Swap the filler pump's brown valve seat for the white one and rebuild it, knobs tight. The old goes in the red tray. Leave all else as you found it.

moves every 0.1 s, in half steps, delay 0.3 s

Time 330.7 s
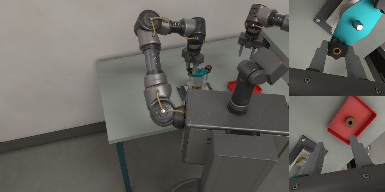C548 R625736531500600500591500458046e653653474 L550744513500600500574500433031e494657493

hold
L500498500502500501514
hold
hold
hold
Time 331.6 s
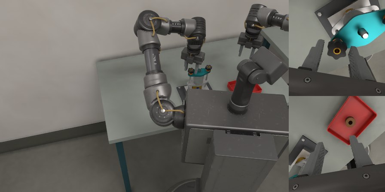C548 R625736531500600500591500458046e653653474 L550744513500600500588500452045e494658493

L498500499500606500500e502486492
L500500500500620500500
L503500499500622500500e506480489
L501500498500622500500
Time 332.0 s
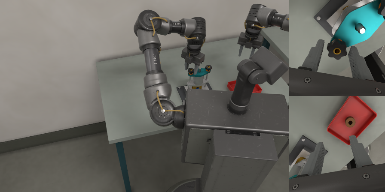C548 R625736531500600500591500458046e653653474 L550744513500600500569500428045e494657493

L500498500500622500500
L500500500500622500500e507484490
L500500500500622500500
L500500500500622500500
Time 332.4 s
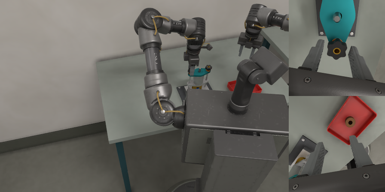C548 R625736531500600500591500458046e653653474 L550744513500600500481500402045e495654491

L500500500500620500500e508482489
L500500500502622501500
L499498497502622501500
L499498497500624500500
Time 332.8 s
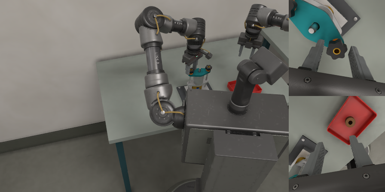C548 R625736531500600500591500458046e653653474 L550744513500600500420500440045e497651490

L500498500500622500500e508482489
L499500502500622500500e502494496
L500500500500622500500
L500500500500620500500
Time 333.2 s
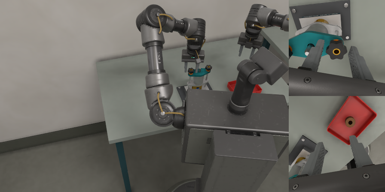C548 R625736531500600500591500458046e653653474 L550744513500600500405500530045e499647487

L500500500500622500500e500500500
L501500498500624500500
L500500500500622500500
L500498500500622500500e497502501
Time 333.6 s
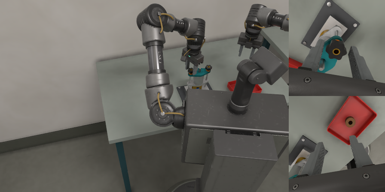C548 R625736531500600500591500458046e653653474 L550744513500600500459500591045e499646487

L500498500500622500500
L500500500500622500500
L500500500500622500500e499502502
L501500498500622500500
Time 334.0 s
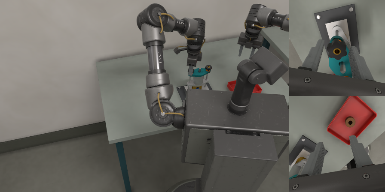C548 R625736531500600500591500458046e653653474 L550744513500600500531500595045e499646486

L500500500500596500500
L500500500500552500500
L500500500500516500477
hold
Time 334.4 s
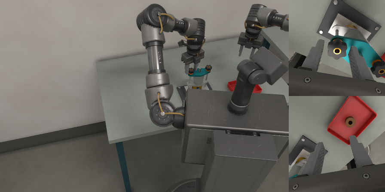C548 R625736531500600500591500458046e653653474 L550744513500600500594500534045e499646486

hold
hold
hold
hold
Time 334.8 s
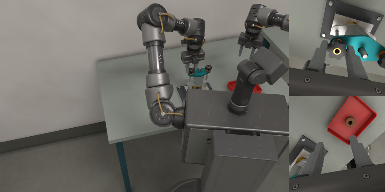C548 R625736531500600500591500458046e653653474 L551744513500600500596500527032e500646486

L498500499500474500500
L498500499500428500500
L498500499500392500500
L498500499500380500500
L498500499500380500500
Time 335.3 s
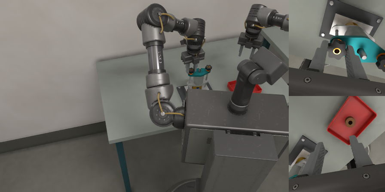C548 R625736531500600500591500458046e653653474 L551744513500600500592500538031e499646486

L498500499500378500500e493514508
L498500499500378500500
L498498499500378500500
L498498499500378500500
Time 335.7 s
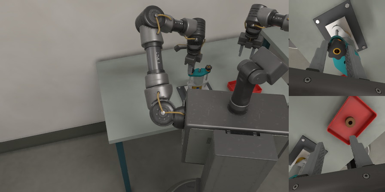C548 R625736531500600500591500458046e653653474 L551744513500600500524500597031e497650489

L498498499500378500500e493514510
L498498499500378500500
L498498499500378500500
L498498499500378500500e494514506
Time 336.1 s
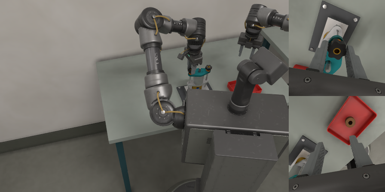C548 R625736531500600500591500458046e653653474 L551744513500600500444500583031e496654491

L498498499500378500500
L498498499500376500500e495508504
L498498499501380498500e499494497
L498498499501380498500
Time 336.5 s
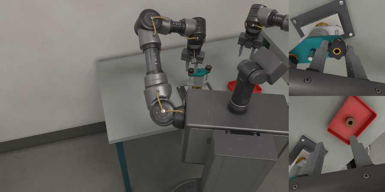C548 R625736531500600500591500458046e653653474 L551744513500600500403500523031e495656492

L498498499500376500500e496504503
L498498499501376498500e499496497
L498498499501378498500e500492496
L498498499500380500500
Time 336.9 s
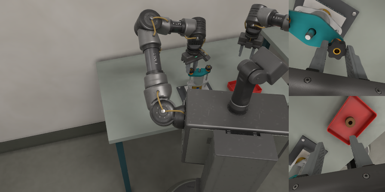C548 R625736531500600500591500458046e653653474 L550744513500600500425500434031e494657493

L498498499500378500500e497504501
L498498499500378500500e500494496
L498498499500378500500
L498498499500378500500e498506504
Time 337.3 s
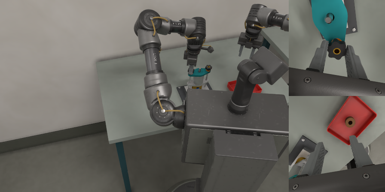C548 R625736531500600500591500458046e653653474 L550744513500600500499500400031e494657493

L498498499500378500500
L498498499500402500500e500498500
L498498499500446500500
hold
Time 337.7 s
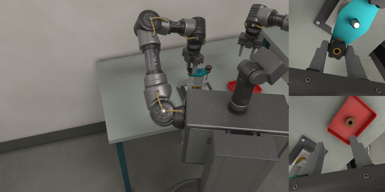C548 R625736531500600500591500458046e653653474 L550744513500600500574500432031e494658493

hold
hold
L498498499500500500514
hold
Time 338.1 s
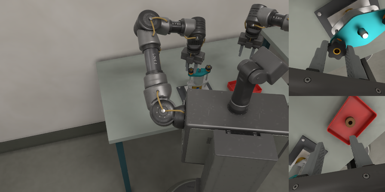C548 R625736531500600500591500458046e653653474 L550744513500600500588500452031e494657493

hold
L500500500
L502500501502526501500
L502500501502572501500
L501500498500606500500e505484491
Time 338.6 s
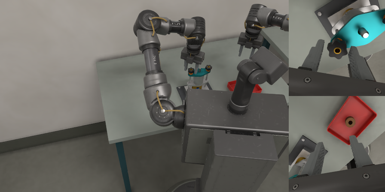C548 R625736531500600500591500458046e653653474 L550744513500600500588500452045e494657493

L501500498500620500500
L498500499500622500500
L500500500500622500500e507482490
L500500500500622500500
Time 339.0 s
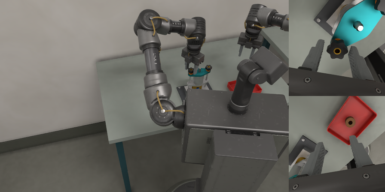C548 R625736531500600500591500458046e653653474 L550744513500600500553500415045e495655492

L500498500500622500500
L500498500502622501500e508482489
L500500500502620501500
L501500498500622500500
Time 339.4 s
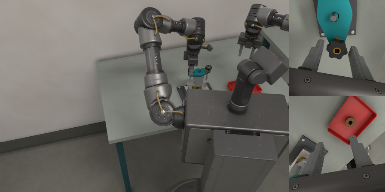C548 R625736531500600500591500458046e653653474 L550744513500600500482500402045e496652490

L501500498500622500500e508484489
L500500500500622500500
L498500499500620500500
L500498500500620500500
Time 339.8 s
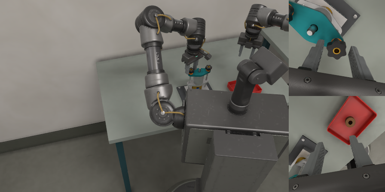C548 R625736531500600500591500458046e653653474 L550744513500600500414500449045e497649489

L500500500500622500500e501496498
L500500500500622500500
L500500500500622500500e497502501
L500498500500624500500
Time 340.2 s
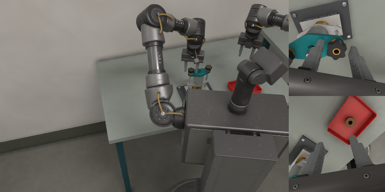C548 R625736531500600500591500458046e653653474 L550744513500600500408500540045e499646487

L500498500500622500500
L500500500500624500500e496502503
L501500498500622500500
L500502500500622500500
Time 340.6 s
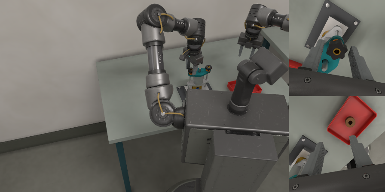C548 R625736531500600500591500458046e653653474 L550744513500600500469500595045e500646486

L499500502500620500500e497502501
L500498500500620500500
L500500500500622500500
L498500499500598500500
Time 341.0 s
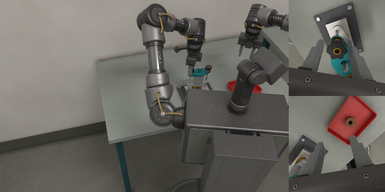C548 R625736531500600500591500458046e653653474 L550744513500600500542500591045e500646486

L501500498500552500500
L500498500500516500477
L500500500
L500500500
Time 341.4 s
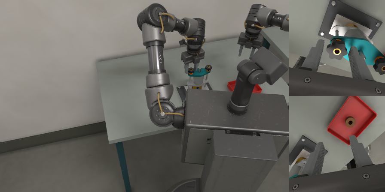C548 R625736531500600500591500458046e653653474 L550744513500600500594500534045e500645486

hold
hold
hold
L498500499500474500500
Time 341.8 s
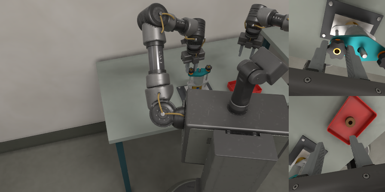C548 R625736531500600500591500458046e653653474 L550744513500600500596500527032e500645486

L498500499500430500500
L498500499500392500500
L498500499500380500500
L498500499500378500500
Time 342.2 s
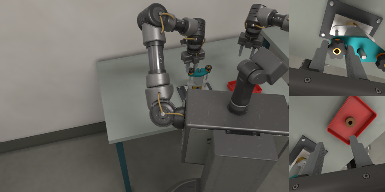C548 R625736531500600500591500458046e653653474 L550744513500600500592500538031e500645486

L498500499500380500500e491514509
L500500500500378500500
L500500500500378500500
L500500500500378500500
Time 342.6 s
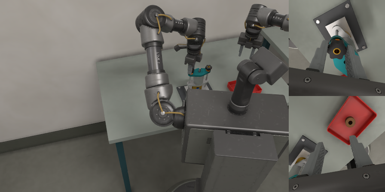C548 R625736531500600500591500458046e653653474 L550744513500600500524500597031e497650489

L500500500500378500500e492512507
L500500500500380500500
L500500500500378500500
L498500499500378500500
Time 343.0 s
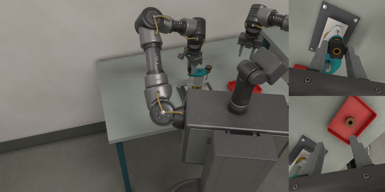C548 R625736531500600500591500458046e653653474 L550744513500600500453500588031e496652490

L498500499500378500500e493512508
L498500499500378500500
L498500499500378500500e498498499
L498500499500380500500e500494496
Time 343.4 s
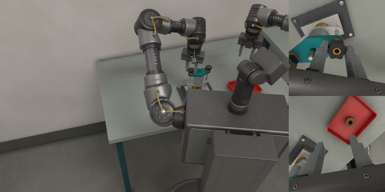C548 R625736531500600500591500458046e653653474 L550744513500600500403500523031e495656492

L498500499500378500500
L498500499500376500500e496506503
L498500499500376500500e501496498
L498500499500378500500
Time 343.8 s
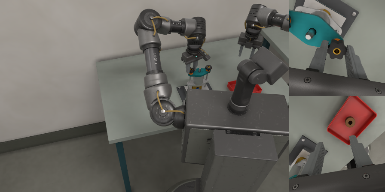C548 R625736531500600500591500458046e653653474 L551744513500600500424500435031e494656492

L498500499500378500500e498506504
L498500499500380500500e501496498
L498500499500380500500e503492495
L498500499500378500500
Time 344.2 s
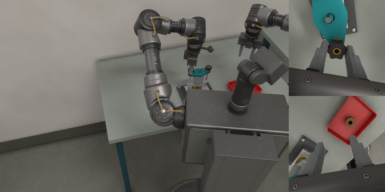C548 R625736531500600500591500458046e653653474 L551744513500600500500500400031e494657493

L498500499500376500500
L498500499500402500500e497510505
L498500499500448500500
hold
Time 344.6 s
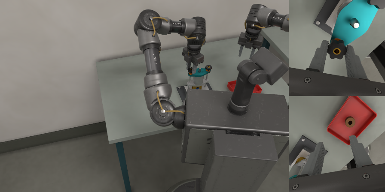C548 R625736531500600500591500458046e653653474 L551744513500600500567500426031e494657492

hold
hold
L498500499500500500514
hold
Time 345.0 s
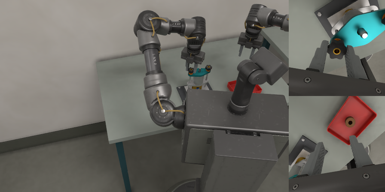C548 R625736531500600500591500458046e653653474 L551744513500600500588500452031e494658493

hold
hold
L500498500500524500500
L500498500500566500500
L500500500500598500500
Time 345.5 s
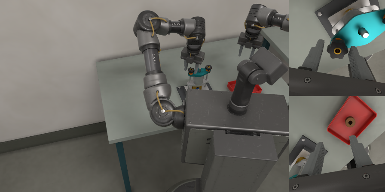C548 R624736531500600500591500458046e653653474 L550744513500600500588500452045e494658493

L501500498502612501500e508484493
L500500500502614501500
L501498498500614500500e507480490
L500500500500612500500
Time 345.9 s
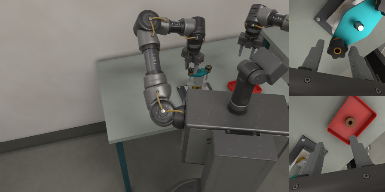C548 R625736531500600500591500458046e653653474 L550744513500600500556500417045e494656492

L500500500500614500500
L500500500500614500500e507484490
L500500500500614500500
L501498498500614500500
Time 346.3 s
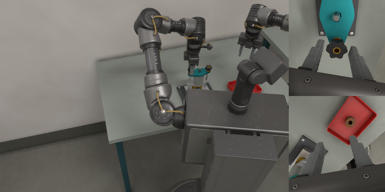C548 R625736531500600500591500458046e653653474 L550744513500600500481500402045e495653491

L501500498500614500500e508484489
L500500500502590501500
L500500500502550501500
L500500500500514500477
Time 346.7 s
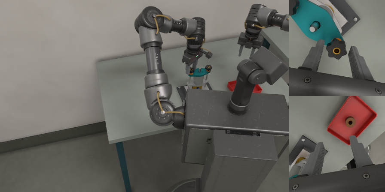C548 R625736531500600500591500458046e653653474 L550744513500600500417500444045e497650489

hold
hold
hold
hold
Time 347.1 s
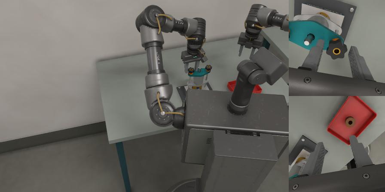C548 R625736531500600500591500458046e653653474 L550744513500600500404500473045e498649488

hold
L498498499500476500500
L498498499500434500500
L498498499500402500500
L498498499500388500500e493512508
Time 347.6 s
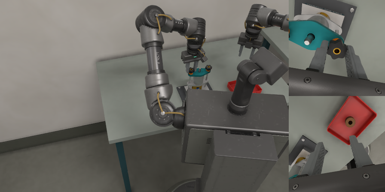C548 R625736531500600500591500458046e653653474 L550744513500600500404500472031e497649488

L498496499500386500500
L498496499500386500500
L500496500500386500500e493512508
L500498500500388500500
